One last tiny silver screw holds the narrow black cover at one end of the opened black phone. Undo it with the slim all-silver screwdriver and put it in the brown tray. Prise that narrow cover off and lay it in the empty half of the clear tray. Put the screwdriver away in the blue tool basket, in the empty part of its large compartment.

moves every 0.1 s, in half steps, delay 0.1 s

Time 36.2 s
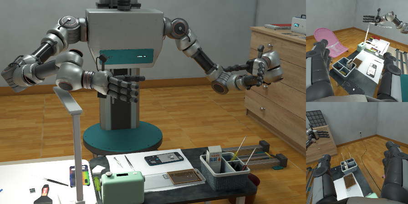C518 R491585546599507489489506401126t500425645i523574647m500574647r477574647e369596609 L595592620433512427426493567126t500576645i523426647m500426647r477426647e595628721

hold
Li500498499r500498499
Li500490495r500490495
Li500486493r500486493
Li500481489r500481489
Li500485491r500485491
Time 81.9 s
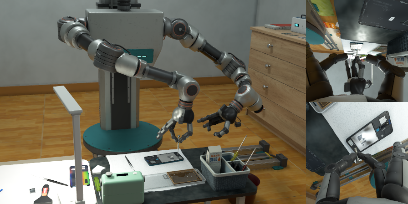C518 R532663616487599501402487512000t500490644i523587641m500507646r477587641e459576613 L569663632433569473537500407039t500529629i523397629m500472631r477401632e608611730

hold
hold
R500500500500544500500
R502500499500586500500
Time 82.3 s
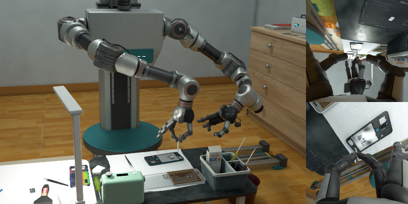C518 R532663616487599502402487517000t500490644i523587641m500507646r477587641e459576613 L569663632433569473537500407039t500529629i523397629m500472631r477401632e608611730

R502502499500600500500e486506493
R500500500500602500500
R499500498500602500500
R499500498500602500500e474498485
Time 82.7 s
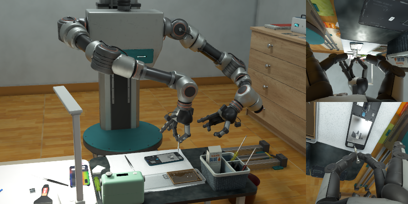C518 R532663616492599510441487580000t500490644i523587641m500507646r477587641e456578612 L569663632433569473537500407039t500529629i523397629m500472631r477401632e608612730

R499500498500602500500
R499500498500602500500
R499502498502602499500e470498483
R498500501502602499500
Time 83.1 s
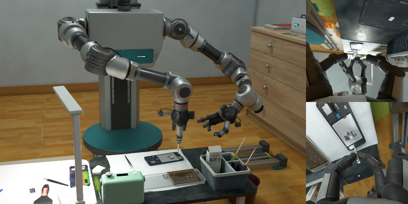C518 R532663616501599513514487598000t500490644i523587641m500507646r477587641e451578608 L569663632433569473537500407039t500529629i523397629m500472631r477401632e608612730

R498500501500602500500
R498500501500602500500
R499500498500602500500
R498500501502602499500e485506494
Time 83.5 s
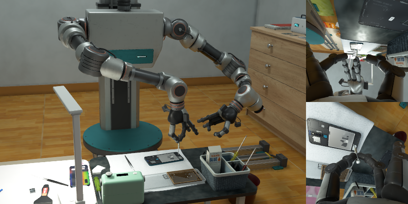C518 R532663616510599508579487560000t500490644i523587641m500507646r477587641e445579605 L569663632433569473537500407039t500529629i523397629m500472631r477401632e608612730

R498502501502602499500
R498502501500602500500
R498502501500602500500e500514503
R501500502500600500500
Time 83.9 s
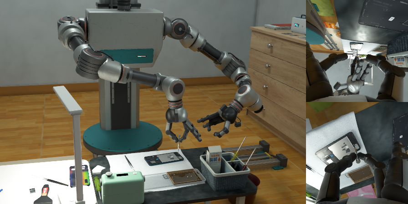C518 R532663616513599499598487487000t500490644i523587641m500507646r477587641e443581605 L569663632433569473537500407039t500529629i523397629m500472631r477401632e608611730

R501500502500602500500
R501500502500602500500e513524513
R500500500500602500500
R500502500500602500500e518522516
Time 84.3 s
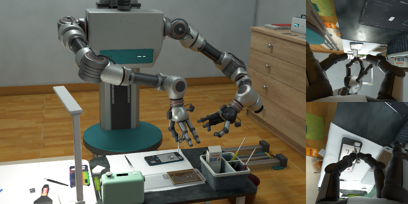C518 R532663616508599490561487422000t500490644i523587641m500507646r477587641e444585607 L569663632433569473537500407039t500529629i523397629m500472631r477401632e608611730

R501500502500602500500
R501500502500602500500
R501500502498602501500e519520520
R501502502498600501500
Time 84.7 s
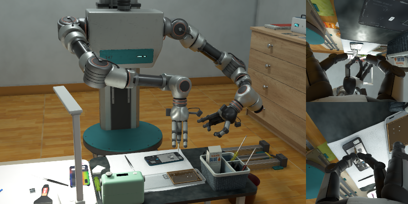C518 R532663616499599488488488401000t500490644i523587641m500507646r477587641e448591611 L569663632433569473537500407039t500529629i523397629m500472631r477401632e608611730

R503500500500600500500
R503500500500594500500e515518518
R500502500498560501500
R500500500
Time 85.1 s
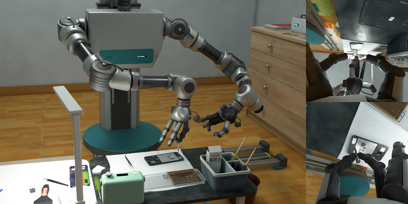C518 R532663616491599491427487433000t500490644i523587641m500507646r477587641e452595615 L569663632433569473537500407039t500529629i523397629m500472631r477401632e608611730

hold
hold
R500504500
R499506498
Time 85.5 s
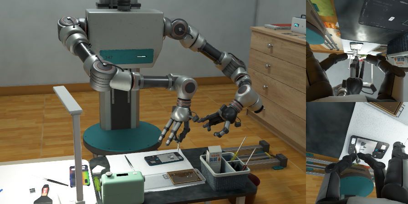C518 R532663616490599491425487435000t500490644i523587641m500507646r477587641e453596616 L569663632433569473537500407039t500529629i523397629m500472631r477401632e608612730

hold
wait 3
R500502500
R500504500
R500506500500494500500
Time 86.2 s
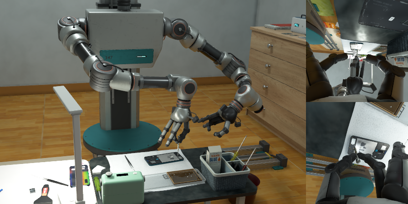C518 R532664616490599491425487435000t500490644i523587641m500507646r477587641e453596616 L569663632433569473537500407039t500529629i523397629m500472631r477401632e608612730

R500504500500458500500
R498504501500418500500
R498504501500400500500e482476478
R499502498500398500500
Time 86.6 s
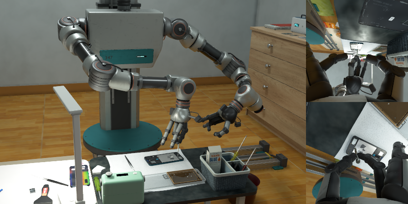C518 R532665616494599488449487415000t500490644i523587641m500507646r477587641e451595614 L569663632433569473537500407039t500529629i523397629m500472631r477401632e608612730

R499504498502398499500
R497504500502396499500e479476478
R496502498500396500500
R499504498501398502500
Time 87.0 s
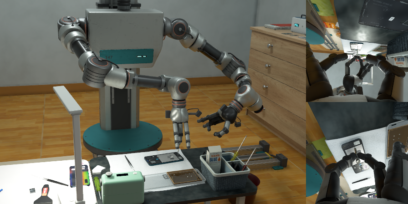C518 R532665616504599487523486404000t500490644i523587641m500507646r477587641e447589610 L569663632433569473537500407039t500529629i523397629m500472631r477401632e608611730

R499504498501398502500e484476484
R499502498502398499500
R500502497502398499500
R500504497500398500500e496478493
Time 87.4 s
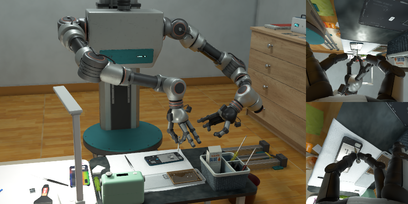C518 R532665616511599493584487447000t500490644i523587641m500507646r477587641e444584606 L569663632433569473537500407039t500529629i523397629m500472631r477401632e608612730

R500504497500398500500
R500502500500396500500
R502502499500396500500
R502504499501398502500
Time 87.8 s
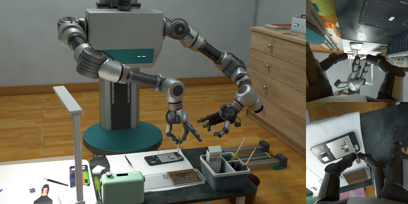C518 R532665616513599503597487522000t500490644i523587641m500507646r477587641e444580605 L569663632433569473537500407039t500529629i523397629m500472631r477401632e608611730

R500504500501398502500e519490507
R500502500500398500500
R502502499500398500500
R502504499500398500500
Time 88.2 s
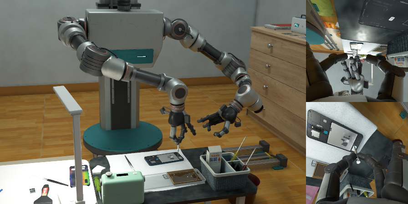C518 R532665616507599511554487583000t500490644i523587641m500507646r477587641e447578606 L569663632433569473537500407039t500529629i523397629m500472631r477401632e608612730

R501504502500398500500e528496515
R501502502501398502500
R501502502500396503500
R501504502500396500500t500522489m500459467e528500518
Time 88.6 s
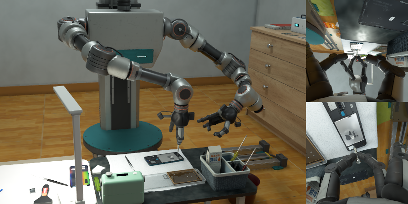C518 R532665616497599513480487597000t500490644i523587641m500507646r477587641e453578610 L569663632433569473537500407039t500529629i523397629m500472631r477401632e608612730

R501502502500398500500
R500502500500398500500
R500504500500398500500e516494510
R500502500500404500500
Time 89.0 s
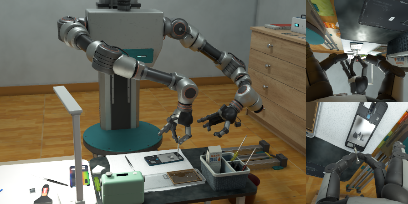C518 R532665616489599507417487555000t500490644i523587641m500507646r477587641e458578613 L569663632433569473537500407039t500529629i523397629m500472631r477401632e608611730

R498498501498440501500
R498496501
R500492500500496500500
R500490500
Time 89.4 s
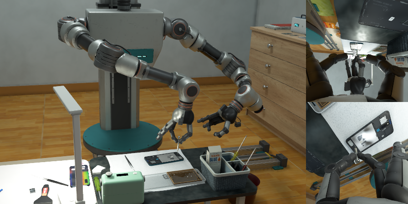C518 R532664616487599501402486513000t500490645i523587641m500507646r477587641e459576614 L569663632433569473537500407039t500529629i523397629m500472631r477401632e608611730

R500494500
hold
hold
R502500499499544498500t500524487m500460468
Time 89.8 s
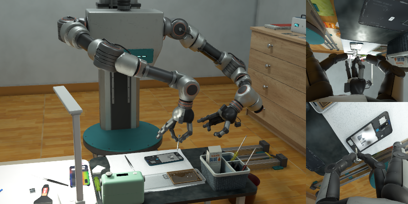C518 R532663616487599501402487512000t500490645i523587641m500507646r477587641e459576613 L569663632433569473537500407039t500529629i523397629m500472631r477401632e608611730

R500500497499588498500e489502493
R497500497500602500500
R497500497500600500500
R497502497499600498500e477502485
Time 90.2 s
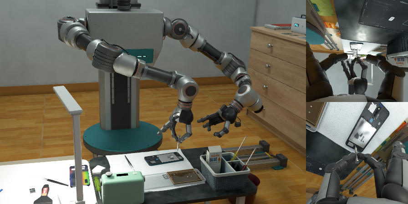C518 R532663615489599507421487560000t500490645i523587641m500507646r477587641e457576612 L569663632433569473537500407039t500529629i523397629m500472631r477401632e608611730

R497502497499602498500
R496500498500602500500e473498483
R496500501500602500500
R497500500500602500500
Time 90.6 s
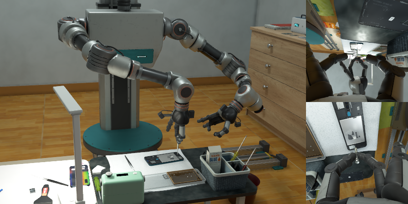C518 R532663615498599511485488598000t500490645i523587641m500507646r477587641e452577609 L569663632433569473537500407039t500529629i523397629m500472631r477401632e608612730

R498500501500602500500e477498488
R497502503500602500500
R498502501500602500500
R498502501500602500500e486502493
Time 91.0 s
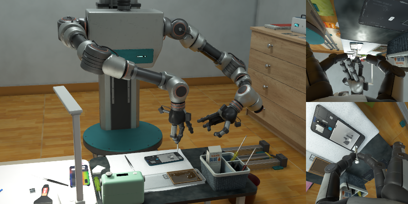C518 R531663615506599509558489580000t500490645i523587641m500507646r477587641e447577606 L569663632433569473537500407039t500529629i523397629m500472631r477401632e608611730

R500500503500602500500
R500500503500602500500
R500500503501602502500e498512501
R501500502501602502500
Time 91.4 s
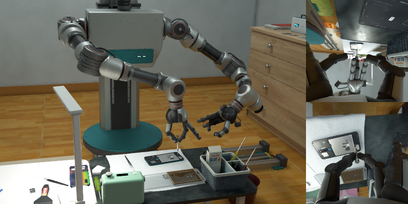C518 R531663616510599502598489516000t500490645i523587641m500507646r477587641e444578605 L569663632433569473537500407039t500529629i523397629m500472631r477401632e608611730

R501500502500602500500e504512505
R501502502500602500500
R501502502500602500500
R503500500501602502500e512518511
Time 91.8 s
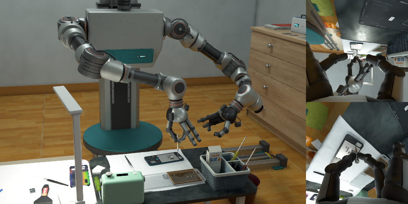C518 R531664616509600495581490443000t500490645i523587641m500507646r477587641e445581606 L569663632433569473537500407039t500529629i523397629m500472631r477401632e608611730

R501500502501602502500
R503500500500602500500
R503502500500602500500e514518514
R503502500500600500500
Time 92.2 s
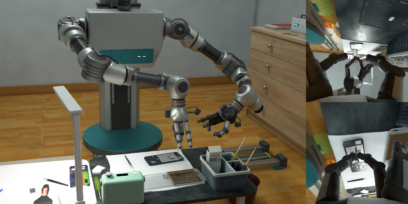C518 R532664616503600492517491402000t500490645i523587641m500507646r477587641e447586609 L569663632433569473537500407039t500529629i523397629m500472631r477401632e608611730

R501502502500600500500m500461469
R502500499500602500500e512520514
R502500499500596500500
R500500500500558500500
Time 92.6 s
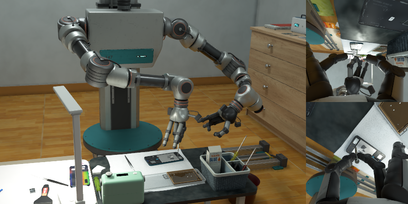C518 R532664616496600493444492418000t500490645i523587641m500507646r477587641e450591612 L569663632433569473537500407039t500529629i523397629m500472631r477401632e608611730

R500500500500520500500
R500500500
hold
hold
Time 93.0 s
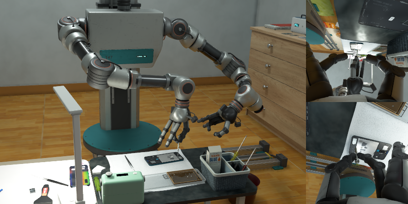C518 R532664616494600494424492436000t500490645i523587641m500507646r477587641e451592613 L569663632433569473537500407039t500529629i523397629m500472631r477401632e608611730

R500502500
R501504502
hold
hold
hold
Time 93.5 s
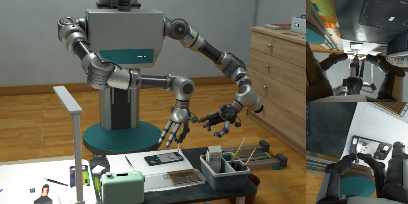C518 R532664616494600494424492435000t500490645i523587641m500507646r477587641e451593613 L569663632433569473537500407039t500529629i523397629m500472631r477401632e608611730

R497498500
hold
R500502500
R500504500
R500504500
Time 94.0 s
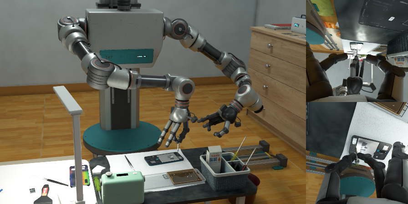C518 R532664616494600494424492435000t500490645i523587641m500507646r477587641e451593613 L569663632433569473537500407039t500529629i523397629m500472631r477401632e608611730

hold
hold
R500502500500456500500
R500502500500412500500e491478486
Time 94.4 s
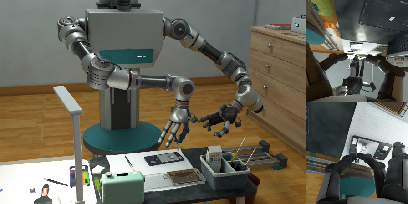C518 R532665616494600494424492435000t500490645i523587641m500507646r477587641e451593613 L569663632433569473537500407039t500529629i523397629m500472631r477401632e608611730

R497502500500398500500
R497502500500396500500
R499502498500396500500t500525486m500461470e487474485
R499502498500398500500
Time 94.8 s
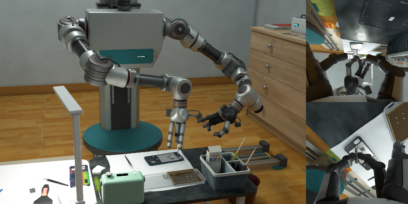C518 R532665616500600492486492401000t500490645i523587641m500507646r477587641e449589610 L569663632433569473537500407039t500529629i523397629m500472631r477401632e608612730

R499502498500398500500
R499502498502398499500
R499502498501398502500e492478491
R500502497500398500500
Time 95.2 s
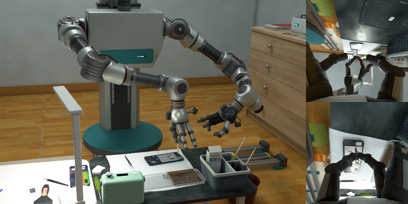C518 R532665616506600494559491420000t500490644i523587641m500507646r477587641e446584607 L569663632433569473537500407039t500529629i523397629m500472631r477401632e608612730

R500502497500398500500
R500502497500398500500e502482496
R502502499500396500500
R502502499501396502500
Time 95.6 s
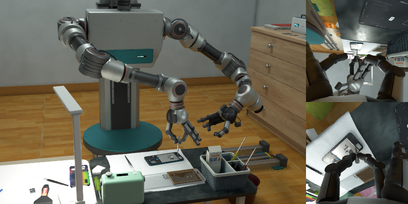C518 R532665615509600499599491485000t500490644i523587641m500507646r477587641e446580606 L569663632433569473537500407039t500529629i523397629m500472631r477401632e608612730

R502502499501398502500
R503502500500398500500e512492505
R502502499500398500500
R502502499500398500500
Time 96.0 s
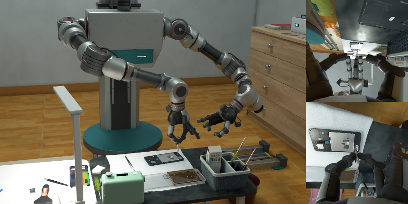C518 R532665615506600506580492559000t500490644i523587641m500507646r477587641e448578607 L569663632433569473537500407039t500529629i523397629m500472631r477401632e608612730

R503502500500396500500e519496510
R503502503500396500500
R501502502500398500500
R501502502500398500500e519498510
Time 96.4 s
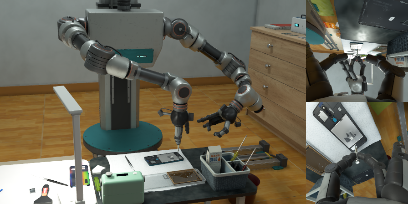C518 R532665615500600508514492599000t500490644i523587641m500507646r477587641e451577608 L569663632433569473537500407039t500529629i523397629m500472631r477401632e608611730

R501502502498396501500
R501502502498398501500
R500502503500398500500e515494508
R500502503500396500500
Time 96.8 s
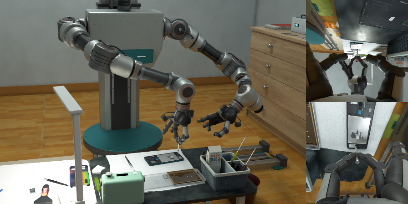C518 R532665616494600506441492580000t500490644i523587641m500507646r477587641e455577611 L569663632433569473537500407039t500529629i523397629m500472631r477401632e608612730

R500502503500396500500
R500502503500404500500e508494504
R500498500500442500500
R500492500500480500500m500461471
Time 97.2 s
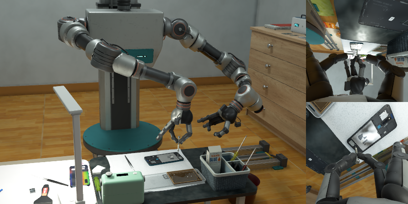C518 R532665616492600501402492516000t500490644i523587641m500507646r477587641e457575612 L569663632433569473537500407039t500529629i523397629m500472631r477401632e608611730

R500488500
R500486500
R500490500
hold
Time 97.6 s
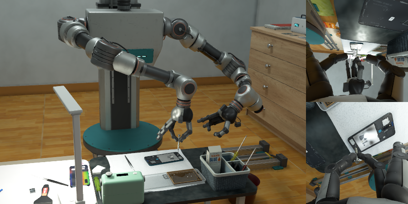C518 R532662616492600500401492507000t500490644i523587641m500507646r477587641e457574611 L569663632433569473537500407039t500529629i523397629m500472631r477401632e608611730

hold
hold
R501496494
R500492487
R498488476499504498500
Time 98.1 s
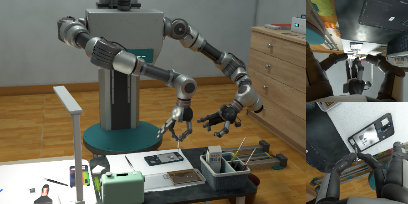C518 R532662616492600500401492507000t500490644i523587641m500507646r477587641e457573611 L569663632433569473537500407039t500529629i523397629m500472631r477401632e608611730

R498486463499508498500
R496490449497518497500
R494496437496530493500
R492500428497536490500
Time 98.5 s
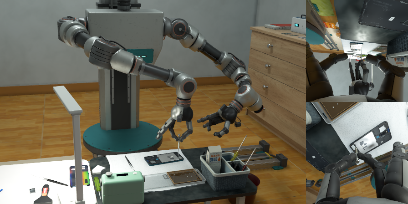C518 R532659608493600499401493515000t500490644i523587641m500507646r477587641e455572610 L569663632433569473537500407039t500529629i523397629m500472631r477401632e608611730

R494502427495536491500e484500490
R494502427495536491500e488500492
R492502428495536491500e486504493
R492502431495534491500
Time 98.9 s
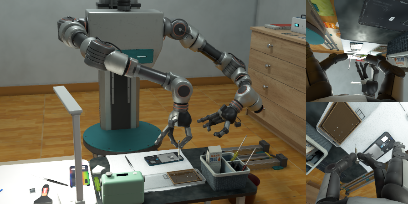C518 R531659592500600498409501541000t500490644i523587641m500507646r477587641e451573607 L569663632433569473537500407039t500529629i523397629m500472631r477401632e608612730

R494506437496530493500
R497510450498520494500
R498512463
R500512474
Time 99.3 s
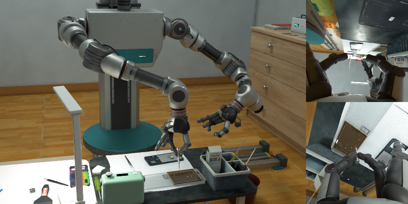C518 R530661578504600495420506560000t500490644i523587641m500507646r477587641e450576607 L569663632433569473537500407039t500529629i523397629m500472631r477401632e608611730

R500510484
R499506493
hold
hold
